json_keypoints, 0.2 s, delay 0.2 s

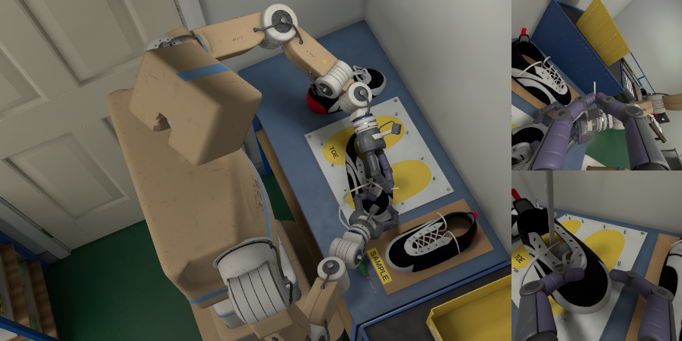R 420 -53 48, 72 52 -46, 53 -84 -12, 33, tips 0 -25 130, 0 25 130. L 408 -80 219, -8 -95 -31, -60 -20 78, 0, tips 0 4 146, 0 -6 148. Base. Camera 51 -580 1660, 5 43 -90, 92 -37 -12
{"right": {"points": [334.0, -115.2, 103.4, 406.0, -30.4, 51.0, 434.3, -75.3, 44.5], "thumb": [0.0, -25.1, 130.1], "index": [0.0, 25.0, 130.5]}, "left": {"points": [416.9, 34.3, 256.1, 401.8, -81.6, 227.1, 413.8, -77.6, 211.6], "thumb": [0.0, 4.5, 145.8], "index": [0.0, -6.2, 148.0]}, "base": [0.0, 0.0, 0.000]}

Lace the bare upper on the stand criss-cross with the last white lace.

{"right": {"points": [332.6, -112.7, 100.5, 403.7, -26.8, 47.8, 434.2, -75.3, 41.2], "thumb": [0.0, -29.0, 132.1], "index": [0.0, 25.6, 130.6]}, "left": {"points": [417.1, 42.7, 243.8, 402.3, -73.4, 215.3, 414.2, -69.3, 199.7], "thumb": [0.0, -14.4, 135.2], "index": [0.0, 26.1, 128.4]}}
